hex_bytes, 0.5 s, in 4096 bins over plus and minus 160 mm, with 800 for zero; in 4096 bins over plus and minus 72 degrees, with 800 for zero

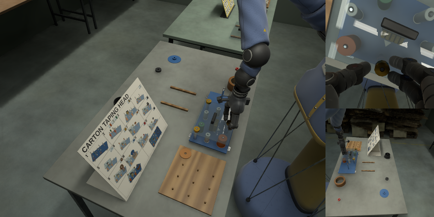R 314 803 678, 0 100 0, 9 0 100, 30, tips 0 -27 177, 15 25 178, -15 26 178. Base. Camera 903, 0 73 69, 100 0 0

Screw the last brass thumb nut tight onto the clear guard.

7DB8148047FB7F921ECCD800800800800800800800800800800800800
